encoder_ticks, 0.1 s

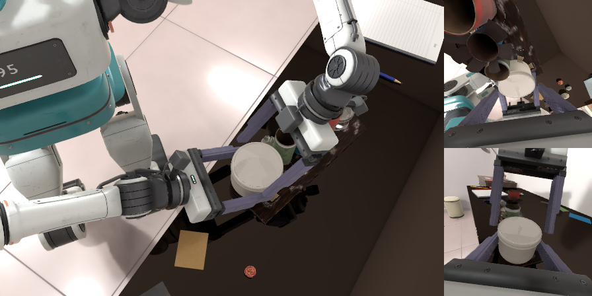R joints 91 -15 -118 81 -51 -5 -32, 340 358 29, -2 91 -40, 100 2 0, 95. L joints 40 97 -40 109 127 -80 -77, 342 357 81, 1 -53 -85, 100 2 0, 110. Torso joints 202. Camera 634 170 830, -41 16 -90, 35 93 1
3084,1877,703,2968,1468,1995,1688,95,2504,3156,1591,3293,3487,1135,1168,110,202

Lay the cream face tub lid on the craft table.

3084,1870,695,2962,1471,2008,1689,88,2499,3159,1581,3293,3487,1145,1157,110,201
